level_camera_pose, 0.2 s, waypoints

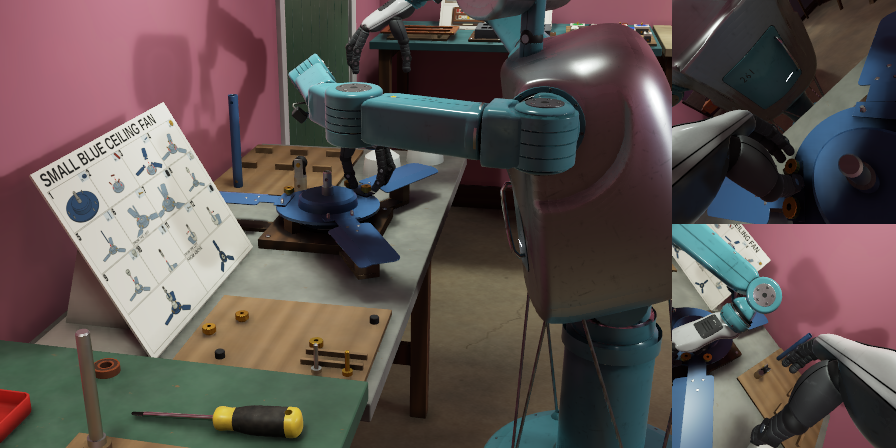R 83 344 1770, 0 100 0, -100 0 -3, 86, tips 15 -4 124, 21 97 125, 4 98 125. L 46 534 1609, 0 100 0, -97 0 25, 28, tips 16 -26 124, 24 -68 126, 6 -69 126. Base. Camera 616, -1 36 93, 100 2 0
R521586692500600500400500497086t500500500i500500500m500500500 L512634652500600500403500525028t500500500i500500500m500500500 B500500500

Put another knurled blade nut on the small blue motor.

R521586692500600500400500497087i500499500 L510628650500600500402500519028m500499500
